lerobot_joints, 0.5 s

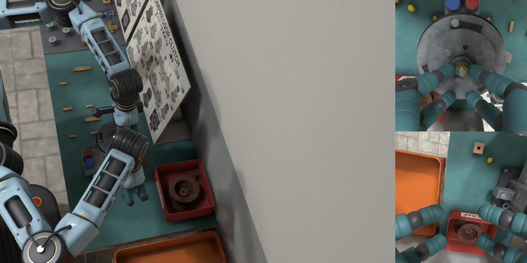R joints 114 82 -101 126 -79 99 129, 369 -315 237, 0 0 -100, -9 100 0, 32, tips 19 -24 109, 19 24 109, -19 24 110, -19 -24 109. L joints 102 -6 -96 75 -77 86 164, 421 -114 200, 0 0 -100, 8 100 0, 13, tips 19 15 131, 19 -15 131, -19 -14 131, -19 14 131. Torso joints 697. Base. Camera 135 -960 1553, 30 48 -82, 93 -35 13
{"right_j1.pos": 114.4, "right_j2.pos": 81.7, "right_j3.pos": -101.0, "right_j4.pos": 125.7, "right_j5.pos": -79.4, "right_j6.pos": 98.7, "right_j7.pos": 129.5, "right_grip.pos": 29, "right_thumb_x.pos": 18.6, "right_thumb_y.pos": -24.5, "right_thumb_z.pos": 109.1, "right_index_x.pos": 18.6, "right_index_y.pos": 24.0, "right_index_z.pos": 109.0, "right_middle_x.pos": -18.6, "right_middle_y.pos": 24.2, "right_middle_z.pos": 109.5, "right_ring_x.pos": -18.6, "right_ring_y.pos": -23.7, "right_ring_z.pos": 108.6, "left_j1.pos": 101.5, "left_j2.pos": -5.6, "left_j3.pos": -96.1, "left_j4.pos": 74.7, "left_j5.pos": -77.0, "left_j6.pos": 86.1, "left_j7.pos": 164.5, "left_grip.pos": 12, "left_thumb_x.pos": 18.7, "left_thumb_y.pos": 14.8, "left_thumb_z.pos": 130.7, "left_index_x.pos": 18.6, "left_index_y.pos": -14.6, "left_index_z.pos": 131.0, "left_middle_x.pos": -18.6, "left_middle_y.pos": -14.1, "left_middle_z.pos": 130.8, "left_ring_x.pos": -18.6, "left_ring_y.pos": 13.6, "left_ring_z.pos": 130.8, "t1.pos": 696.6, "forward.pos": 0.0, "left.pos": 0.0, "turn_left.pos": 0.0}

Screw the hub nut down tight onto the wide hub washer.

{"right_j1.pos": 114.4, "right_j2.pos": 81.7, "right_j3.pos": -101.0, "right_j4.pos": 125.7, "right_j5.pos": -79.4, "right_j6.pos": 98.7, "right_j7.pos": 129.5, "right_grip.pos": 29, "right_thumb_x.pos": 18.6, "right_thumb_y.pos": -24.6, "right_thumb_z.pos": 109.2, "right_index_x.pos": 18.6, "right_index_y.pos": 24.2, "right_index_z.pos": 109.0, "right_middle_x.pos": -18.6, "right_middle_y.pos": 24.1, "right_middle_z.pos": 109.7, "right_ring_x.pos": -18.6, "right_ring_y.pos": -24.3, "right_ring_z.pos": 108.3, "left_j1.pos": 101.5, "left_j2.pos": -5.7, "left_j3.pos": -96.1, "left_j4.pos": 74.6, "left_j5.pos": -76.9, "left_j6.pos": 86.2, "left_j7.pos": 163.6, "left_grip.pos": 13, "left_thumb_x.pos": 18.7, "left_thumb_y.pos": 16.2, "left_thumb_z.pos": 130.6, "left_index_x.pos": 18.6, "left_index_y.pos": -15.6, "left_index_z.pos": 131.0, "left_middle_x.pos": -18.6, "left_middle_y.pos": -6.7, "left_middle_z.pos": 130.9, "left_ring_x.pos": -18.6, "left_ring_y.pos": 6.3, "left_ring_z.pos": 130.8, "t1.pos": 696.5, "forward.pos": -0.1, "left.pos": 0.1, "turn_left.pos": 0.0}
